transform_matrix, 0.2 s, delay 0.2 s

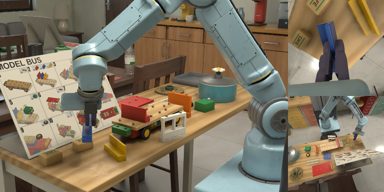R 459 312 121, 26 -24 -94, -70 -71 -1, 6. Camera -273 1010 485, 59 -76 -28, -79 -62 0
matrix: 0.666 -0.701 0.256 0.459 -0.658 -0.713 -0.242 0.312 0.352 -0.008 -0.936 0.121; gripper: 0.006

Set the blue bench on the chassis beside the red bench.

matrix: 0.263 -0.959 0.103 0.460 -0.899 -0.282 -0.334 0.254 0.350 -0.005 -0.937 0.155; gripper: 0.000
